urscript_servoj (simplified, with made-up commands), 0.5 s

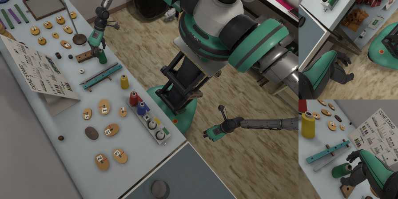R joints 43 96 -78 107 102 -17 -26, 378 -425 860, 0 0 -100, 92 40 0, 61, tips 15 8 124, 23 85 126, 7 84 125, -10 40 66, -21 39 59. L joints -35 93 -41 120 164 23 -87, 118 364 716, -33 8 -94, -91 24 33, 30, tips 15 -24 124, 24 -69 125, 7 -69 126, -10 -40 66, -22 -39 59. Torso joints 329. Base. Camera 617 266 1698, -31 -28 -91, -78 62 7
right: servoj([0.7527, 1.6706, -1.3580, 1.8644, 1.7777, -0.3030, -0.4549])
right: rq_move(93)
right: set_thumb([0.015, 0.008, 0.124])
right: set_index([0.023, 0.085, 0.126])
right: set_middle([0.007, 0.084, 0.125])
right: set_ring([-0.010, 0.040, 0.066])
right: set_little([-0.021, 0.039, 0.059])
left: servoj([-0.6167, 1.6304, -0.7218, 2.0873, 2.8544, 0.4094, -1.5144])
left: rq_move(174)
left: set_thumb([0.015, -0.024, 0.124])
left: set_index([0.024, -0.069, 0.125])
left: set_middle([0.007, -0.069, 0.126])
left: set_ring([-0.010, -0.040, 0.066])
left: set_little([-0.022, -0.039, 0.059])
set_torso([0.329])
set_base([0.000, 0.000, 0.0000])

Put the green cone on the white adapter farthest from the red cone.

right: servoj([0.7463, 1.6586, -1.3627, 1.8528, 1.7724, -0.2932, -0.4559])
right: rq_move(117)
right: set_thumb([0.015, 0.013, 0.124])
right: set_index([0.023, 0.081, 0.126])
right: set_middle([0.007, 0.079, 0.125])
right: set_ring([-0.010, 0.040, 0.065])
right: set_little([-0.021, 0.040, 0.059])
left: rq_move(173)
left: set_middle([0.007, -0.069, 0.125])
set_base([0.000, 0.000, 0.0001])
